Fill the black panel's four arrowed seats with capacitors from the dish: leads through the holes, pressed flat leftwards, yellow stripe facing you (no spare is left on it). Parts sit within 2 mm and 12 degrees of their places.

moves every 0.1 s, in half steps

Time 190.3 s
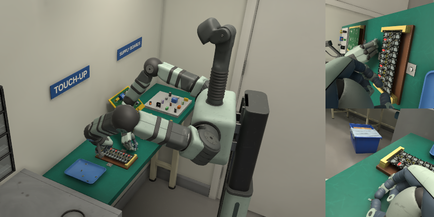C530 R493765603557581486476500403000t514531590i516546592m506537556r492535550e508670639 L456745569468591525429494430004t514473590i515448592m506464562r492466555e486655496

Rt500495500i499506500m500501503r500499504
Rt500497500m500500502r500499504
Rm500500502r500500503
Rm500500502r500500502
Rt501500500
hold
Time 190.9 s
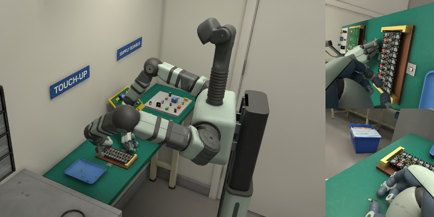C530 R493765603557581486476500403005t515527590i515552592m506538560r492534555e508670639 L456745569468591525429494430004t514473590i515448592m506464562r492466555e486655496

Rm500500501
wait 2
R502492499m500499501
R500484500
R484476513
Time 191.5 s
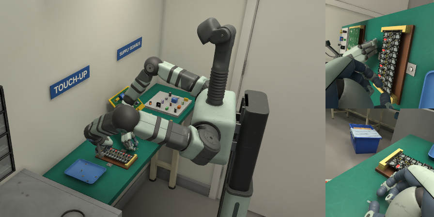C530 R493763603557581486476500403004t515527590i515552592m506537562r492534555e509669639 L456745569468591525429494430004t514473590i515448592m506464562r492466555e486655496

R471474524
R478484517
R493494504
R502498499
